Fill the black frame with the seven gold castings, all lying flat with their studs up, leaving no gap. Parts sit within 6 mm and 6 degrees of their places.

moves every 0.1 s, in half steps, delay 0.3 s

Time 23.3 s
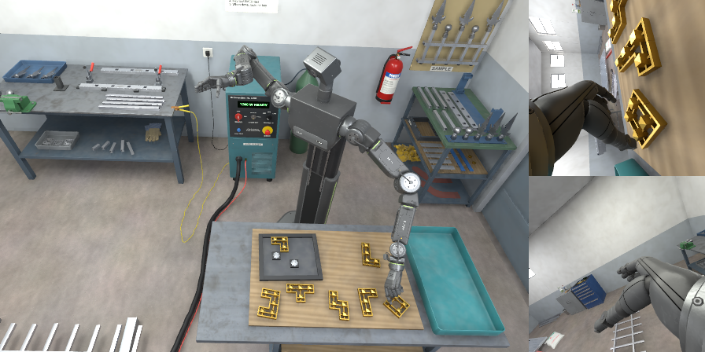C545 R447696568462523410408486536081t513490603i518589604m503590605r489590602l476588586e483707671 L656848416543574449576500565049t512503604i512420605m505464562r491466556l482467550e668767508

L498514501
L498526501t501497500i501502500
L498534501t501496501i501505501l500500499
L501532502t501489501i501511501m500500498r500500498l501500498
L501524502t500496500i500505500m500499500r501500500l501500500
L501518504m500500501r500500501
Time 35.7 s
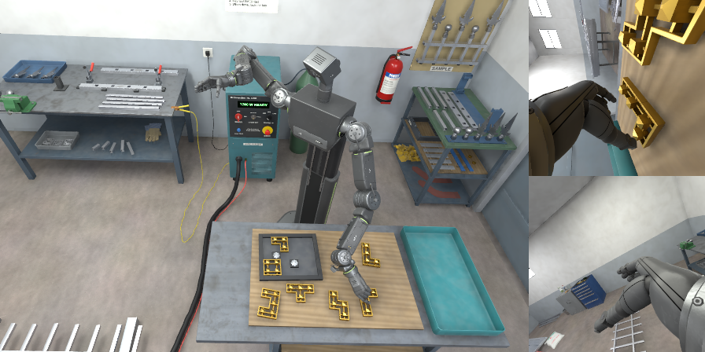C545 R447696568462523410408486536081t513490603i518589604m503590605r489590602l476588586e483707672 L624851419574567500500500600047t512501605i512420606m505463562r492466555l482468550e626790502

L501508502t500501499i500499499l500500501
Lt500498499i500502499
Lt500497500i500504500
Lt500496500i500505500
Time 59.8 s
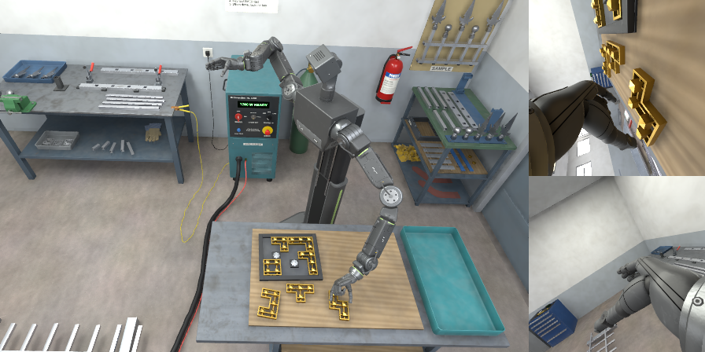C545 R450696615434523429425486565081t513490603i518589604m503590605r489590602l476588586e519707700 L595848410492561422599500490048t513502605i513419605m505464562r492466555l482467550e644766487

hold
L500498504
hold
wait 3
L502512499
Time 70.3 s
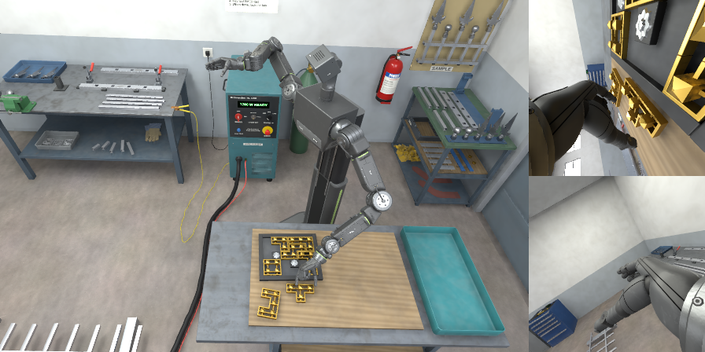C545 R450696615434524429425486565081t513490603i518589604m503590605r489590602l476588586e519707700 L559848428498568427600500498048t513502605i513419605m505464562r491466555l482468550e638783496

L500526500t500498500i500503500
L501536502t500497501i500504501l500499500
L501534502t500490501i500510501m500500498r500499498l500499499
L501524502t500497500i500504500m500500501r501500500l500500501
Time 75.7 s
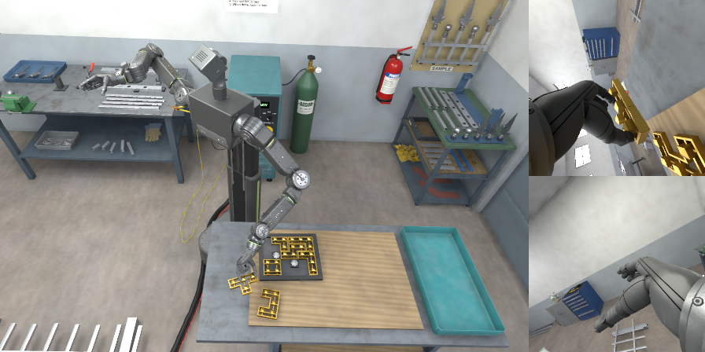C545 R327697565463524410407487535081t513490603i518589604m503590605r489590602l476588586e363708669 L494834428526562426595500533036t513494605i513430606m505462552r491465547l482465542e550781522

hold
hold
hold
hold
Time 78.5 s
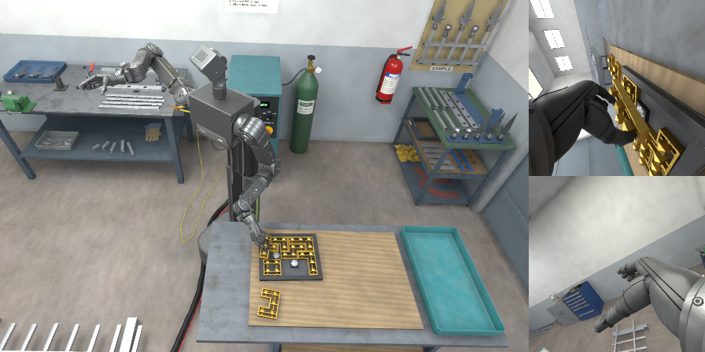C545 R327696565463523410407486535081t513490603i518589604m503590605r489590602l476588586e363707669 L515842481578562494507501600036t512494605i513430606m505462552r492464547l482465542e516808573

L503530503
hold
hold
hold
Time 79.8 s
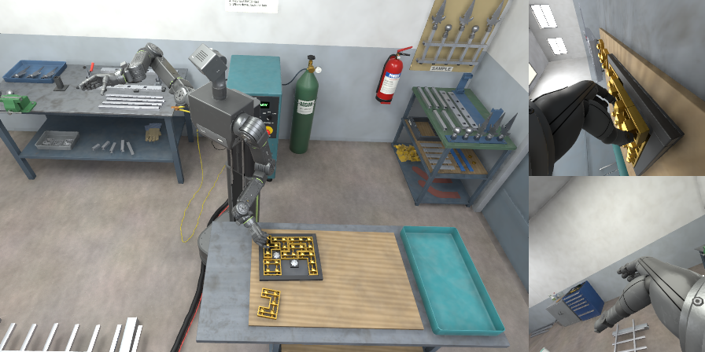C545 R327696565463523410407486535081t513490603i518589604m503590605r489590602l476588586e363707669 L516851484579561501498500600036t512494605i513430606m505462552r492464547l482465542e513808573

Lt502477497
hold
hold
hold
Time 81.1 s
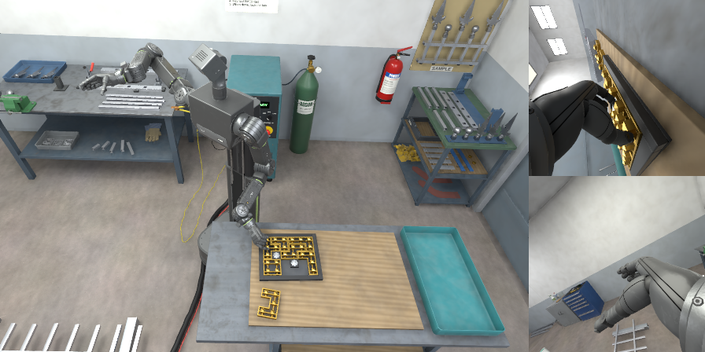C545 R327696565463523410407487535081t513490603i518589604m503590605r489590602l476588586e363707669 L516854484578562501498501600037t512495604i513428605m505462552r492464547l482465542e513809573

Lt500502500i500498500
Lt501507500i500493500m500501504r500502502l500501503
Lt501504500m500502506r500503503l500501502
Lm500501507r500501505l501502505
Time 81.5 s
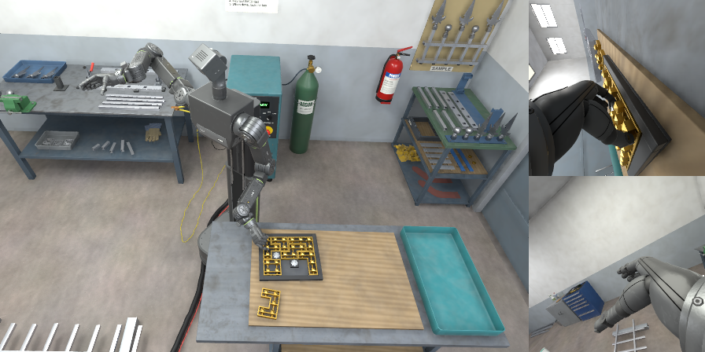C545 R327696565463523410407487535081t513490603i518589604m503590605r489590602l476588586e363707669 L516854484577564501498501600040t512497604i513427605m505462552r492464547l482465542e513808573

L503496501m500500505r500500503l500501502
L503488501m500499504r500500502
L503478501t500501500i500499500r500500502l500500501
L502466499
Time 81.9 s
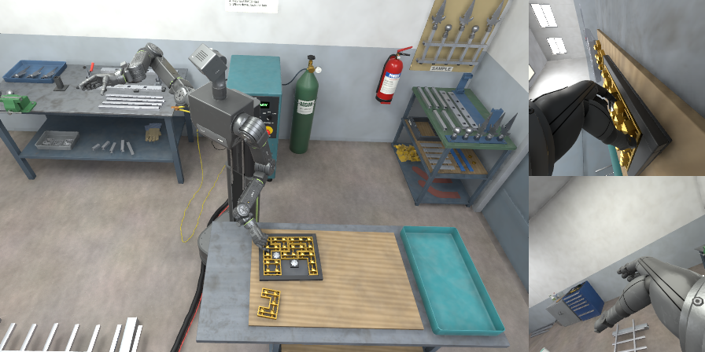C545 R327696565463523410407487535081t513490603i518589604m503590605r489590602l476588586e363707669 L516854484577564501498501600047t513502604i513420605m505464559r492466551l482467546e513808573

L503458492r500500502
L506454481r500500502l500500501
L506458459500504500500l500500501
L507468433500506500500l500500501
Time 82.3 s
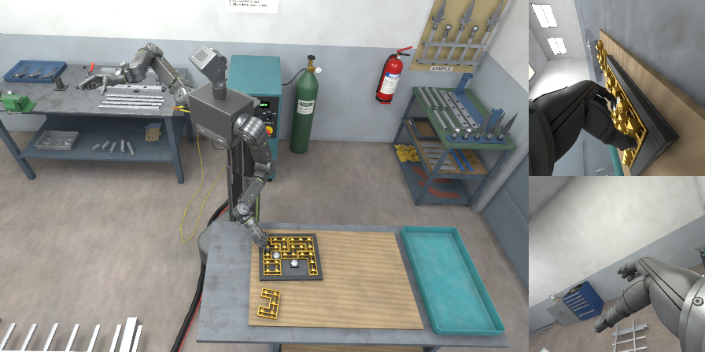C545 R327696565463523410407487535081t513490603i518589604m503590605r489590602l476588586e363707669 L516851484577564501498501600049t513502604i512419605m505463562r492466553l482467548e513808574

L510480407501508497500l500500501
L514488384501510497500
L514492368499512498500l501500501e508506386
L516494361500512500500
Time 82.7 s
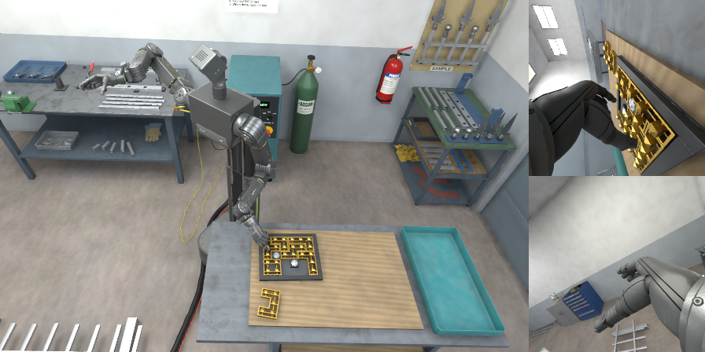C545 R327696566463523410407487535081t513490603i518589604m503590605r489590602l476588586e363707669 L517844477577564499500501600049t513503604i512419605m505463562r492466555l482467549e514810566

L515496360500512500500
L516498361500512500500
L515498360499514498500
L515500360499514498500
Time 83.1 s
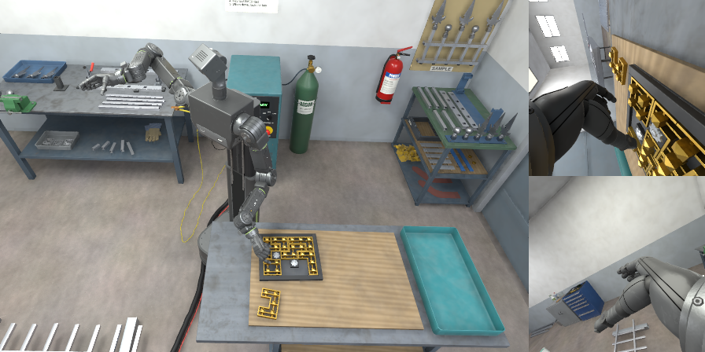C545 R327696565463523410407487534081t513490603i518589604m503590605r489590602l476588586e363707669 L519843455578563495506500600049t513503604i512419605m505463562r492466555l482467550e514810547

L514502368500514500500
L514508384498512501500
L510516408
L508528435498508501500
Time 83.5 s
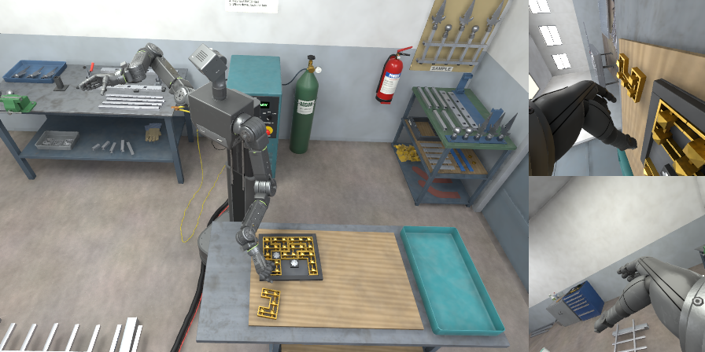C545 R327696565463523410407486535081t513490603i518589604m503590605r489590602l476588586e363707669 L521843432578561490513499599049t513503604i512419605m505463562r492466555l482467550e512806528

L504530460
hold
L502510493
hold
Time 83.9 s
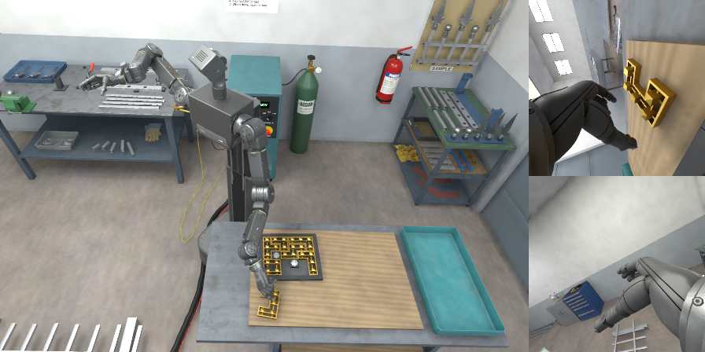C545 R327696565463523410407486535081t513490603i518589604m503590605r489590602l476588586e363707669 L523847416578561486517500598049t513503604i512419605m505463562r492466555l482467550e509801516

hold
hold
L503514501
L503526501t500497500i500503500
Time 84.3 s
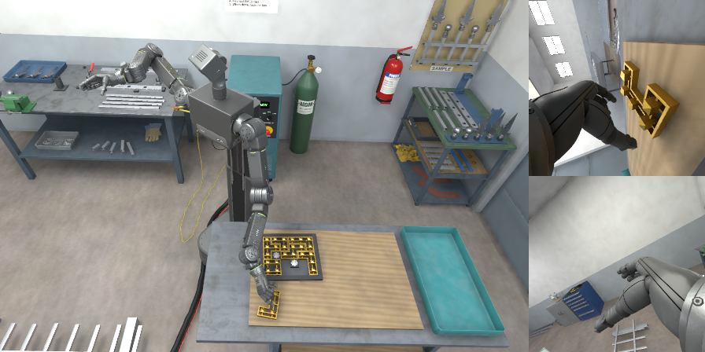C545 R327696565463523410407486535081t513490603i518589604m503590605r489590602l476588586e363707669 L523848415578561485518500598049t513503604i512419605m505463562r492466555l482467550e509800515

L503536501t500495501i500504501
L501534502t500489501i500510501m500500498r500500498l500500499
L501526502t500496500i500503500m500500501r500500501l500500501
L501516502m500500501r500500501l500500501
L501508502r500500501
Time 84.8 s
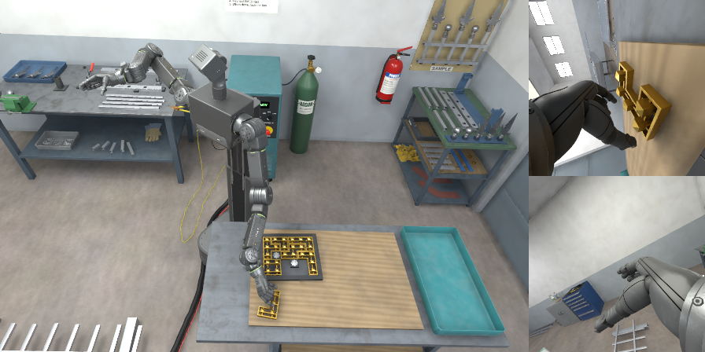C545 R327696565463523410407486535081t513490603i518589604m503590605r489590602l476588586e363707669 L523852415578561486518500598044t513499605i513422606m505463562r492466555l482467550e507800513

Lt501490500i501510500m500500498r500500498l500500498
Lt501480499i502520499m500500497
Lt499500500i500499500m500500501r500500501l500501500
Lt500492500i500507500m500501500r499500500
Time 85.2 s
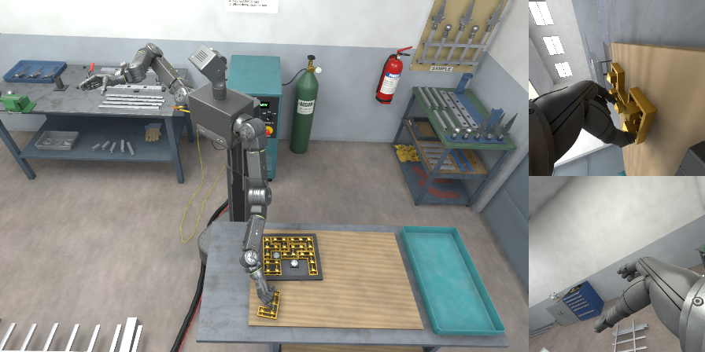C545 R327696565463523410407486535081t513490603i518589604m503590605r489590602l476588586e363707669 L523855415578561485518500598039t513496605i513425606m505463562r492466556l482467550e507799512

Lt501483498i501517498m500500498r500500498l500499498
Lt502478497i502522497m500500497l501500498
Lm500500497r500500498l501499498
L501498504t502476496i502523497m500500497r500500498l501500498
Lr500500498
Lm500500497r500500498l500500498
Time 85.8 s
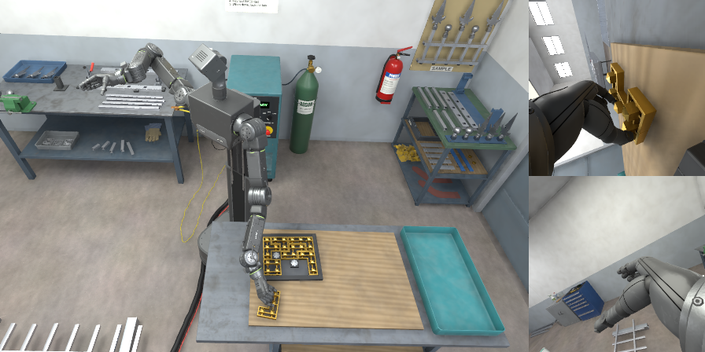C545 R327696565463523410407486535081t513490603i518589604m503590605r489590602l476588586e363707669 L523855415578561485518500598035t513493605i513428606m505463558r492466552l483467547e507799512

hold
Lm500500498r500500498l500500498
hold
Lm500499498r500499498l500499499
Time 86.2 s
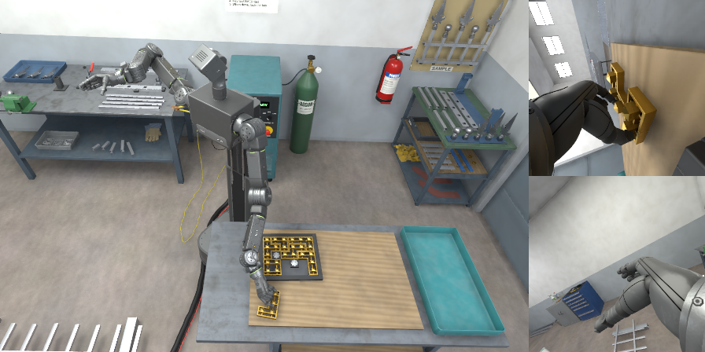C545 R327696565463523410407486535081t513490603i518589604m503590605r489590602l476588586e363707669 L523855415578561485518500598034t513493605i513428606m505463555r492466550l482467545e507800513

L503494501500500506500
L503486501505500518500
L504474500505500526500
L504458500506500528500
L506446504504504522500
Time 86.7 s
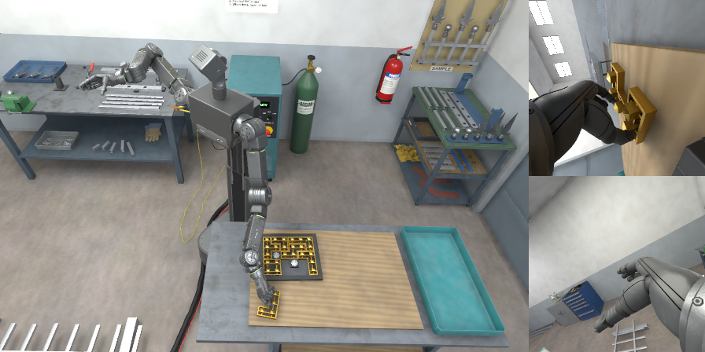C545 R327696565463523410407486535081t513490603i518589604m503590605r489590602l476588586e363707669 L523854415574566486518500598035t513493605i514428606m505462553r492466548l482466544e507800513

L511440511501510513500r500499499l500499499
L519444523500520506500
L528456534499532503500
L539470545500546500500
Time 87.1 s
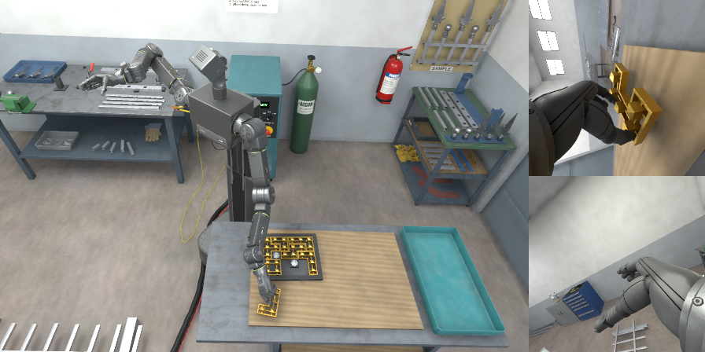C545 R327696565463523410407486535081t513490603i518589604m503590605r489590602l476588586e363707669 L524848415566574487520500598035t513493605i514428606m505462553r492465548l482465543e512801516

L547482555500558500500
L554488563500564500500
L557492566500568500500
L558496568500570500500
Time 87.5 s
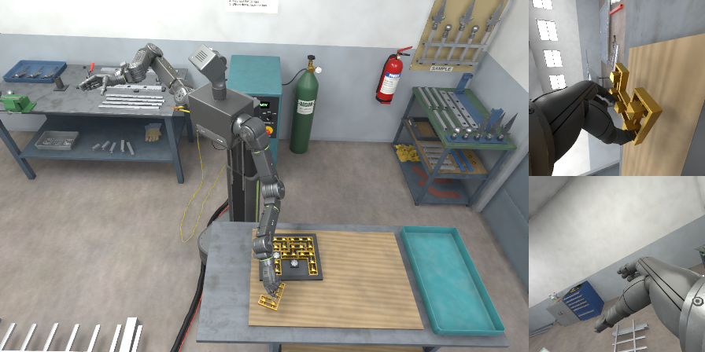C545 R327696565463523410407486535081t513490603i518589604m503590605r489590602l476588586e363707669 L529842421561574472541500591035t513493605i514428606m505462553r492465547l482465543e528800526

L558498568500570500500
L559498565500570500500
L559500565501568502500
L561500565501568502500e555310419
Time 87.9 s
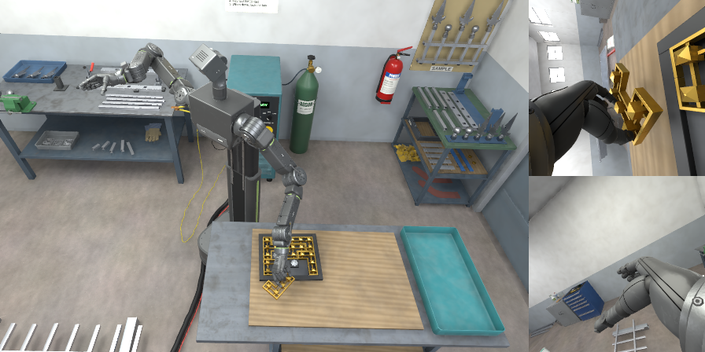C545 R328696565463523410407486534081t513490603i518589604m503590605r489590602l476588586e363707669 L539841433544574449576500565035t513492605i514428606m505462553r492465547l482465543e553784535

L558502563501568502500e520362424
L553504561503566501500e502426450
L547506555503560501500e496474474
L541512546504548499500e494502485
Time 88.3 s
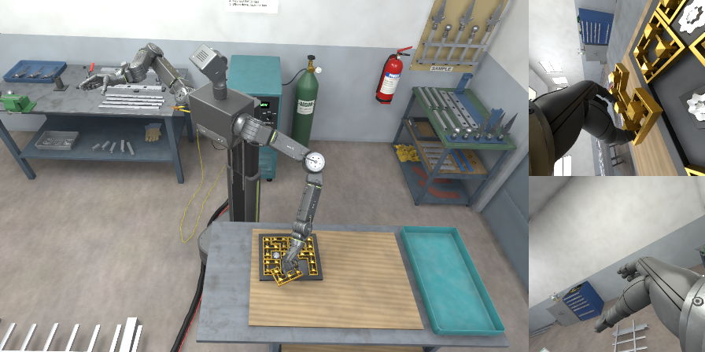C545 R328696565463523410407486535081t513490603i518589604m503590605r489590602l476588586e362707669 L548841442521573435595500532035t513492605i514428606m505462553r492465547l482465543e566754526

L533520537502534499500
L522530524502522499500
L511536513
R499500503 L504532505
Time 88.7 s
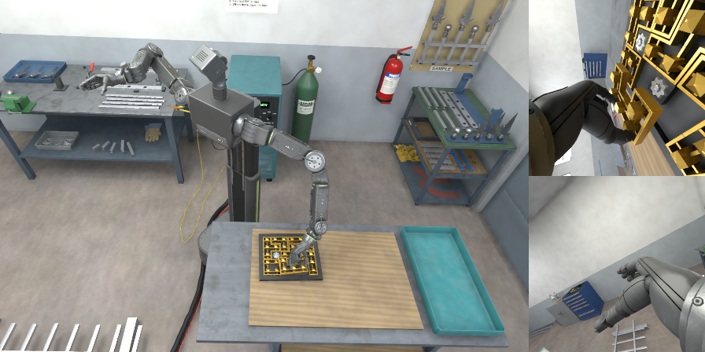C545 R328696565463523410407486535081t513490603i518589604m503590605r489590602l476588586e363707669 L553843448505574432600500507035t513493605i514428606m505462553r492465547l482465543e565752523

L501522502t502477497i500523497r499499500
hold
hold
hold
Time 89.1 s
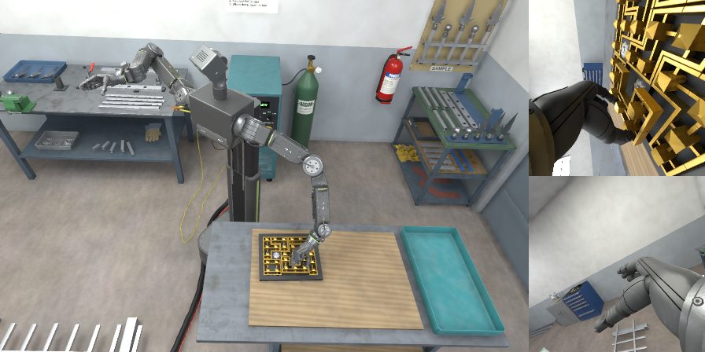C545 R328696565463523410407486535081t513490603i518589604m503590605r489590602l476588586e363707669 L554849450501574433600500502035t513493605i513428606m505462553r491464547l482465543e563758522

hold
hold
hold
L499496503
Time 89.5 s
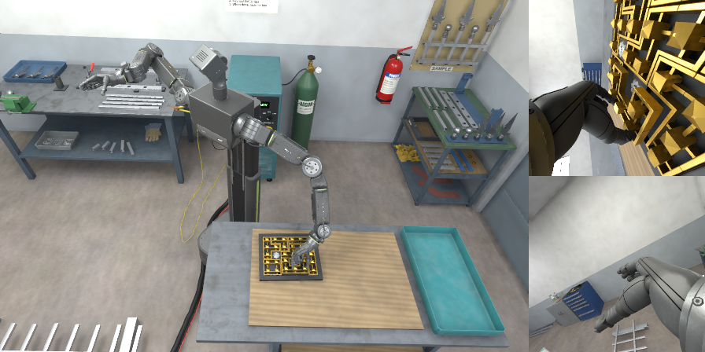C545 R328696565463523410407486535081t513490603i518589604m503590605r489590602l476588586e363707669 L554849450502574433600500502035t514493605i512428605m505462553r491464547l482465543e563759522

L497496503
hold
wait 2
L503498503499502498500
L506500504
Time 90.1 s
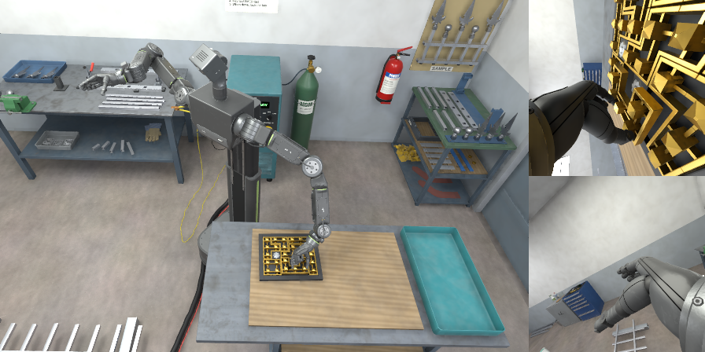C545 R328696565463523410407486535081t513490603i518589604m503590605r489590602l476588586e363707669 L554849450502574433600500502035t514493605i512428605m505462553r491464547l482465543e563758522

L506502504499504498500t500476496
L503502503499502498500
L499506503
L499510503
L499514503
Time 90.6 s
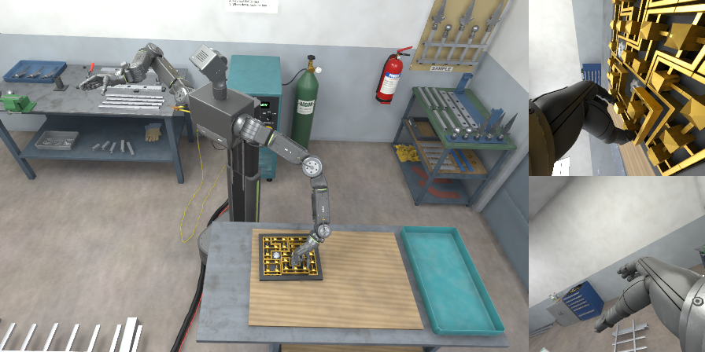C545 R328696565463523410407486535081t513490603i518589604m503590605r489590602l476588586e363707669 L555850450501574432600499501035t514493605i512428605m505462553r491464547l482465543e563759522

L501516502
L501514502
L501512502
L499508503
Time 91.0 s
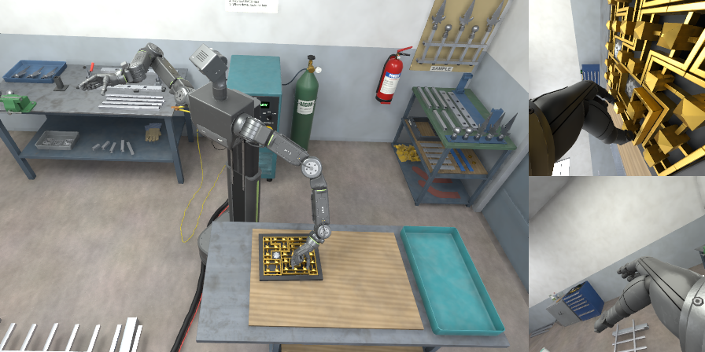C545 R328696565463523410407486535081t513490603i518589604m503590605r489590602l476588586e363707669 L555852450502574432600498501035t513492605i512428605m505462553r491464547l482465543e562761523

hold
hold
hold
L499498503496500500500t500482498i503518498
